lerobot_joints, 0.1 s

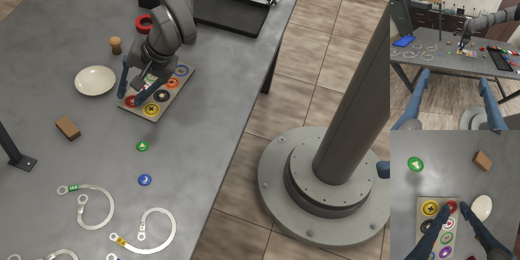R joints 70 37 -96 82 76 -90 42, 634 -303 34, 29 -32 -90, 59 -68 43, 26. L joints 35 83 -59 131 116 -21 140, 430 184 232, 41 -79 -46, -88 -47 1, 124. Camera 920 271 776, -37 -44 -82, -77 63 1
{"right_j1.pos": 70.4, "right_j2.pos": 36.6, "right_j3.pos": -96.3, "right_j4.pos": 81.8, "right_j5.pos": 76.3, "right_j6.pos": -89.8, "right_j7.pos": 42.0, "right_grip.pos": 21, "left_j1.pos": 35.2, "left_j2.pos": 83.1, "left_j3.pos": -59.4, "left_j4.pos": 131.0, "left_j5.pos": 116.3, "left_j6.pos": -21.4, "left_j7.pos": 139.6, "left_grip.pos": 100}

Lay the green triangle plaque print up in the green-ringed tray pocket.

{"right_j1.pos": 71.3, "right_j2.pos": 35.3, "right_j3.pos": -94.8, "right_j4.pos": 79.7, "right_j5.pos": 80.6, "right_j6.pos": -89.2, "right_j7.pos": 34.7, "right_grip.pos": 21, "left_j1.pos": 35.2, "left_j2.pos": 83.1, "left_j3.pos": -59.4, "left_j4.pos": 131.0, "left_j5.pos": 116.3, "left_j6.pos": -21.5, "left_j7.pos": 139.6, "left_grip.pos": 100}
